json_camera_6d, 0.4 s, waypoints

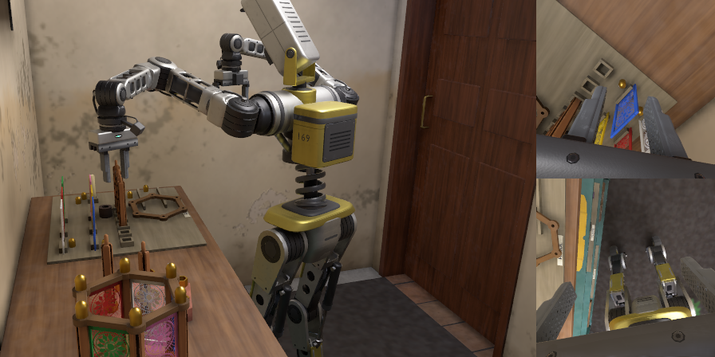R -126 -245 1776, -3 95 30, 72 -19 67, 110. L -388 -8 1334, -2 95 30, -68 20 -70, 40. Base. Camera 633, 3 -95 -30
{"right": {"position": [-0.126, -0.245, 1.776], "rotation": [-0.692, -0.236, 0.683, 0.722, -0.187, 0.666], "gripper": 0.110}, "left": {"position": [-0.388, -0.008, 1.334], "rotation": [0.729, 0.221, -0.648, -0.684, 0.201, -0.701], "gripper": 0.040}, "base": [0.000, 0.000, 0.000]}

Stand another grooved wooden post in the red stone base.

{"right": {"position": [-0.126, -0.245, 1.776], "rotation": [-0.692, -0.236, 0.683, 0.722, -0.186, 0.667], "gripper": 0.110}, "left": {"position": [-0.422, -0.035, 1.493], "rotation": [0.767, 0.212, -0.606, -0.641, 0.214, -0.737], "gripper": 0.040}, "base": [0.000, 0.000, 0.000]}
